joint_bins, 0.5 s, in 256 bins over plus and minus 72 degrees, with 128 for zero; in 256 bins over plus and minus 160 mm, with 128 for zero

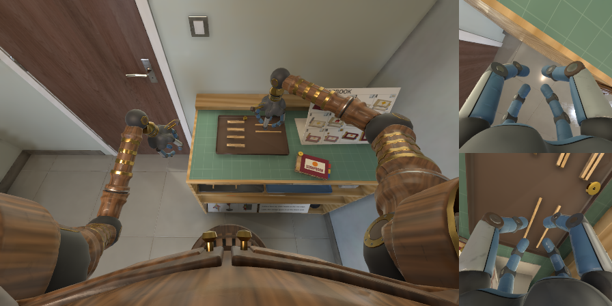R joints 43 66 -94 85 67 -85 70, 731 -230 77, -1 0 -100, 90 -44 -1, 49, tips 0 -34 179, 34 0 179, 0 34 179, -34 0 178. L joints 74 25 -78 107 39 -99 90, 613 281 34, 14 -25 -96, -29 -94 20, 40, tips 0 30 179, 30 0 179, 0 -29 179, -30 0 179. Torso joints 441. Base. Camera 104 -2 848, 50 -1 -87, -3 -100 0

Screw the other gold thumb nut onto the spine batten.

98 135 130 91 139 137 42 64 128 128 128 128 128 128 128 128 128 128 128 128 128 128 128 128 128 128 128 53 128 128 128 128 128 128 128 128 128 128 128 128 128 128 128 128
